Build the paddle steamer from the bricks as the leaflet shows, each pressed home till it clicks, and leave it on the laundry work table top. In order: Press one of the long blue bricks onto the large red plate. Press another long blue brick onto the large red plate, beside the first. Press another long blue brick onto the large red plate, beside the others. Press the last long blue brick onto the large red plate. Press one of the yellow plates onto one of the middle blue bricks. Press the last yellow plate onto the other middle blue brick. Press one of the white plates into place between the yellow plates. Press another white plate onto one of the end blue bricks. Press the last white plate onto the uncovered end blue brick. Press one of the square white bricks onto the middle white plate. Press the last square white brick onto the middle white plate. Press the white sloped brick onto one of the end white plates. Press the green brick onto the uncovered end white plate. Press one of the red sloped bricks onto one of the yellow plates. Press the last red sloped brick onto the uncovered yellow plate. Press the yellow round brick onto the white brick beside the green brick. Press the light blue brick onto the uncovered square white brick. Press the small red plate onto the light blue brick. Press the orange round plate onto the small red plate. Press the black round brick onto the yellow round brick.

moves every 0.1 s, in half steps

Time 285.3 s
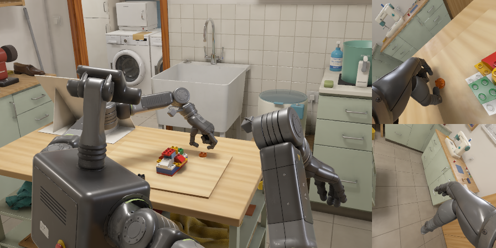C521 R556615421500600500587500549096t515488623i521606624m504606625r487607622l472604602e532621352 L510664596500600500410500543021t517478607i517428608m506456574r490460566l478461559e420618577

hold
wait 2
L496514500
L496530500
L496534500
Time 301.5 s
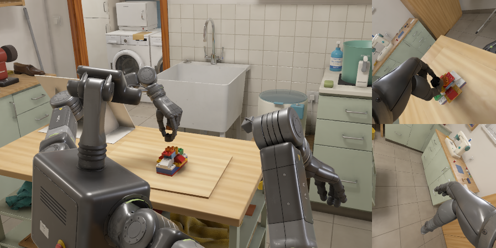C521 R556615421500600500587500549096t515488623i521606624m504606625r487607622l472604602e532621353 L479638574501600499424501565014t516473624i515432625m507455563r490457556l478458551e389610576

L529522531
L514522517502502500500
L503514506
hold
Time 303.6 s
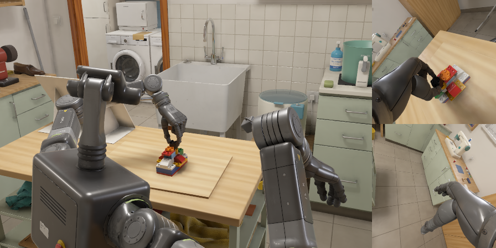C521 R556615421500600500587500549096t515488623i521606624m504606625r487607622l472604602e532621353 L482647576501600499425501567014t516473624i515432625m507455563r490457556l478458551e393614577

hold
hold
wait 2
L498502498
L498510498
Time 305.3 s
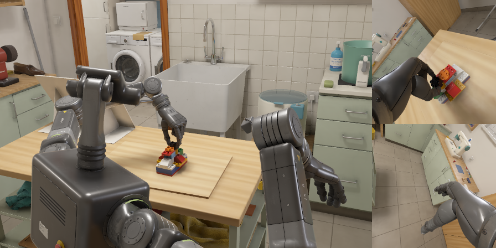C521 R556615420500600500587500549096t515488623i521606624m504606625r487607622l472604602e532621353 L482649576502600499425502567014t515474624i515433624m507455563r490457556l478458551e393615577

L498502500
L498496500
L498488500
L498472500
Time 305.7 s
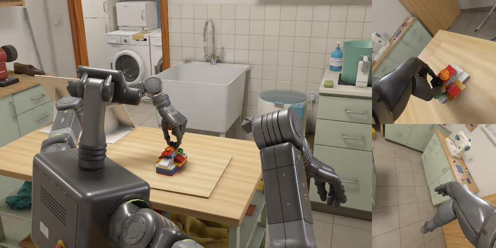C521 R556615421500600500587500549096t515488623i521606624m504606625r487607622l472604602e532621353 L482648576500600499425501567015t516474624i515433625m507455563r490457556l478458551e393614577

L494458501
L480446502500496500500
L459442508500492500500
L422456522500484500500e431498489
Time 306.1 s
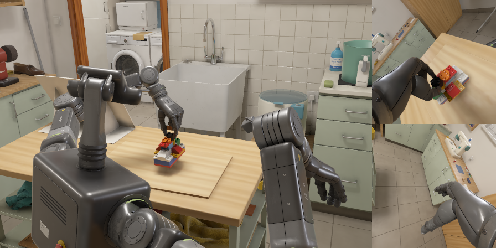C521 R557615421500600500587500549096t515488623i521606624m504606625r487607622l472604602e532621353 L478638577501600499424501565015t516474624i515433625m507455563r490457556l478458551e391612576

L387480532500476500500e397514474
L367496536500470500500e382530468
L367500536500468500500e390538461
L369496535500466500500
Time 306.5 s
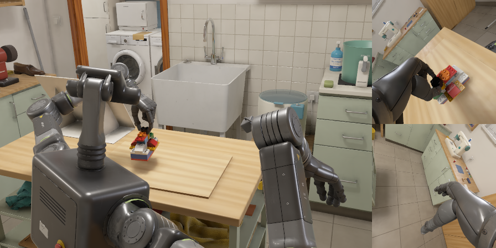C521 R556615421500600500587500549096t515488623i521606624m504606625r487607622l472604602e532621352 L452636585502600500412501547015t516474624i515433625m507455563r490457556l478458551e368617570

L371496535500464500500
L371498535500464500500
L371498535500464502500
L369498537500464502500e445542449
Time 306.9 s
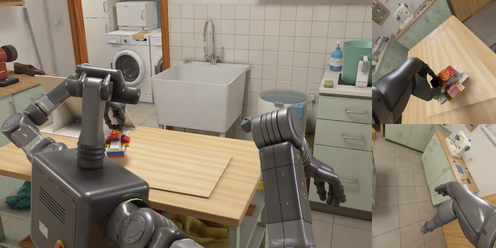C521 R556615421500600500587500549096t515488623i521606624m504606625r487607622l472604602e532621352 L424636592502600500403502522015t516474624i515433625m507455563r490457556l478458551e350626559

L371498535500466502500e455540454
L373498535500468502500e466536459
L375498537500470500500e472528467
L391514531500476500500e474524466
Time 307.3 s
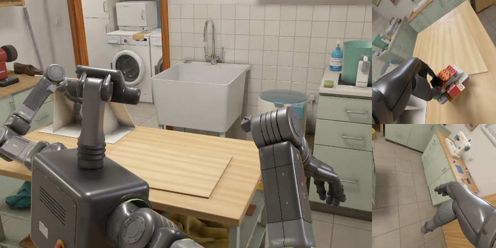C521 R556615421500600500587500549096t515488623i521606624m504606625r487607622l472604602e532621352 L397636600503600501400503498015t516474624i515433625m507455563r490457556l478458551e341634550

L414532525500482502500e479522470
L453546515500488504500e483522474
L486550505
L502540502
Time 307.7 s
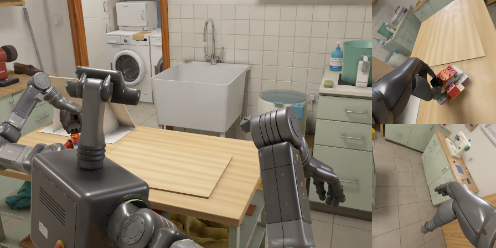C521 R556615421500600500587500549096t515488623i521606624m504606625r487607622l472604602e532622353 L384645603502600501401502488015t516474624i515433625m507455563r490457556l478458551e337639544

L504524500
hold
L502502500
hold
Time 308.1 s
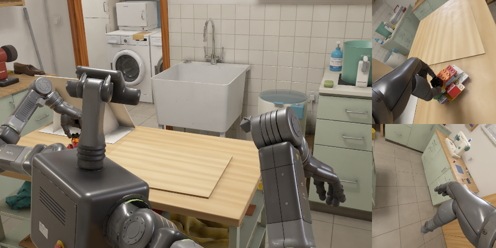C521 R556615421500600500587500549096t515488623i521606624m504606625r487607622l472604602e532621353 L385649603501600501401501489015t516474624i515433625m507455563r490457556l478458551e336639542

hold
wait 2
L504496500
hold
hold
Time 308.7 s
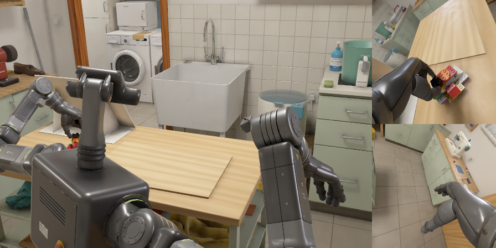C521 R556615421500600500587500549096t515488623i521606624m504606625r487607622l472604602e532622353 L385649603501600501401501488015t516474624i515433625m507455563r490457556l478458551e336639542

hold
L502500500
L502506500500500498500
L502508500
L502508500
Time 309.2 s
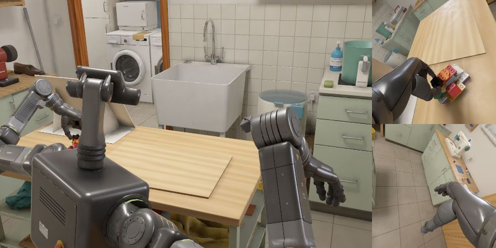C521 R556615421500600500587500549096t515488623i521606624m504606625r487607622l472604602e532622353 L385650603502600501401502489015t516474624i515433625m507455563r490457556l478458551e336640542

L502504500
L502502500t501478494
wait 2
Lt500489498i501510498
L502500500t501500500i500501500
L502498500t500501500i500499500
Lt500501500i500499500
L502498500t500502500i500498500
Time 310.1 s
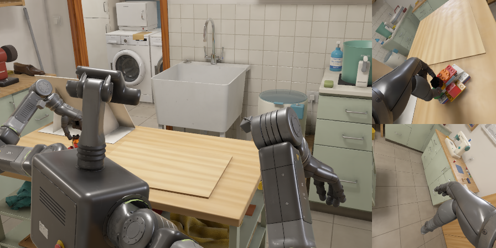C521 R556615421500600500587500549096t515488623i521606624m504606625r487607622l472604602e532622353 L385650603502600501401502489018t515476624i515431625m507455563r490457556l478458551e336640542

L502494500t500502500i500498500
L502484500t500503500i500498500
L502470500m500501503r500502502l500501502
L504452500t500507500i500493500m500502507r500501504l501502503
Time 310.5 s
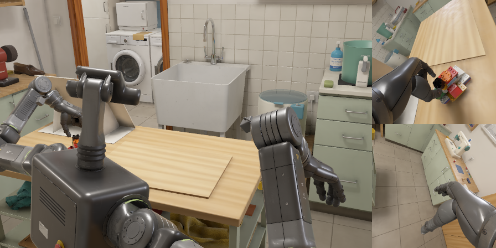C521 R556615421500600500587500549096t515488623i521606624m504606625r487607622l472604602e532622353 L385646603502600501401502488022t515479624i515429625m507456565r490458557l478459552e337639543

L510436499t500512500i500487500m500502507r500503504l501502505
L533428491498500502500m500500506r500501505
L559430484m500500505r500500504
L582452476r500500504l500500502
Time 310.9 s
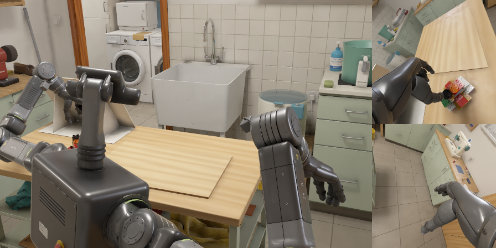C521 R556615421500600500587500549096t515488623i521606624m504606625r487607622l472604602e532621353 L391633602502600501401502488038t515490624i515416625m507457572r490460562l479461556e341634549

L596476472500500502500r500500502
L590492473498500502500r500500502l500500502
L580500476498500502500r500500502
L562508482
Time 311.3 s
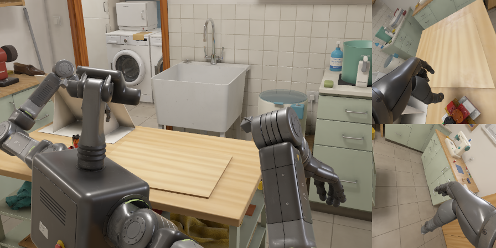C521 R556615421500600500587500549096t515488623i521606624m504606625r487607622l472604602e532622353 L412631595499600500401499488039t515491624i515416625m507457574r490460566l478461559e344630554

L545516487l501500501
L525516493
L510514497
hold
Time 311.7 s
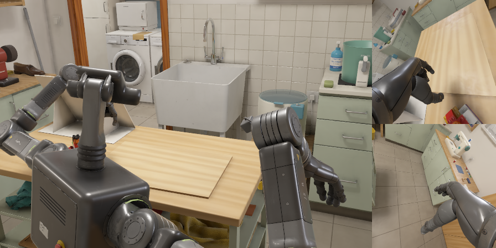C521 R556615421500600500587500549096t515488623i521606624m504606625r487607622l472604602e532622353 L416634594500600500401500488039t515491624i515416625m507457574r490460566l479461560e345629554

L500502500
hold
hold
hold
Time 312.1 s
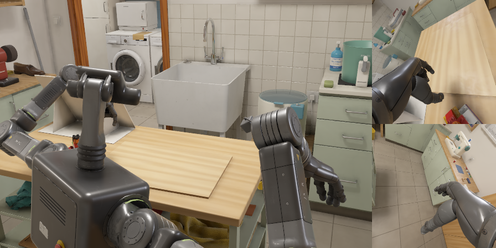C521 R556615421500600500587500549096t515488623i521606624m504606625r487607622l472604602e532622353 L416634594500600500401500488039t515491624i515416625m507457574r490460566l479461560e345630554

hold
hold
hold
hold
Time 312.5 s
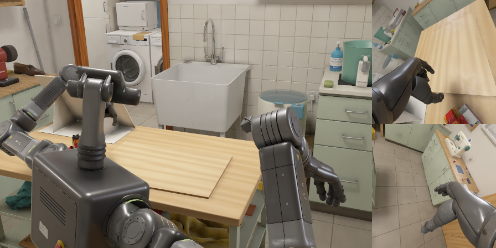C521 R556615421500600500587500549096t515488623i521606624m504606625r487607622l472604602e532622353 L416634594500600500401500488039t515491624i515416625m507457574r490460566l479461560e345630554

done
